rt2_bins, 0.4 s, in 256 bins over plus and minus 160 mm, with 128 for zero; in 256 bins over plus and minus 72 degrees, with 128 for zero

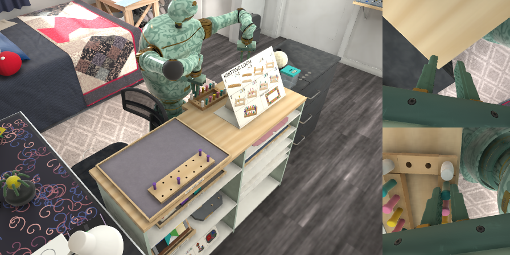R 294 -81 56, 0 1 -100, -99 -13 0, 14. L 358 332 101, -1 0 -100, -86 -50 0, 28. Base. Camera 1181 -1167 1050, -48 56 -67, 77 64 -2

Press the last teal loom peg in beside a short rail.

0 128 128 125 128 128 127 195 128 128 128 128 128 128 191 128 128 128
